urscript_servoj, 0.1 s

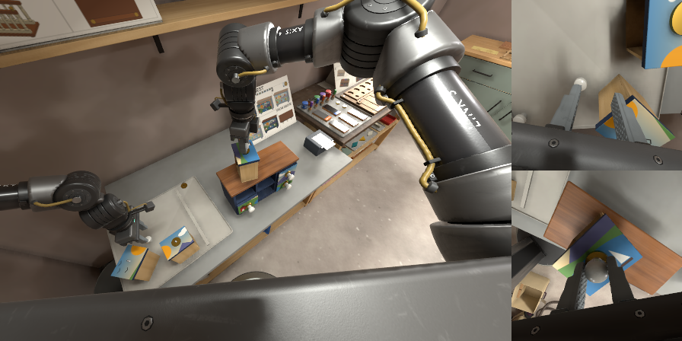R joints 110 -3 -112 81 -70 23 101, 537 -1 369, 1 0 -100, 96 -28 0, 26. L joints 81 61 -120 121 -58 -23 72, 346 386 141, 0 0 -100, -96 -29 0, 40. Torso joints 909. Base. Camera 122 -6 796, 59 -5 -81, -8 -100 0
servoj([1.9143, -0.0567, -1.9570, 1.4220, -1.2178, 0.3938, 1.7651]) # right
rq_move(194) # right
servoj([1.4069, 1.0584, -2.0910, 2.1139, -1.0157, -0.3956, 1.2571]) # left
rq_move(163) # left
set_torso([0.909])
set_base([0.000, 0.000, 0.0000])

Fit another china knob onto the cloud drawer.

servoj([1.8993, -0.0565, -1.9414, 1.4144, -1.2383, 0.3794, 2.3234]) # right
rq_move(254) # right
servoj([1.2946, 1.0799, -2.0773, 1.9376, -0.8886, -0.3715, 1.5073]) # left
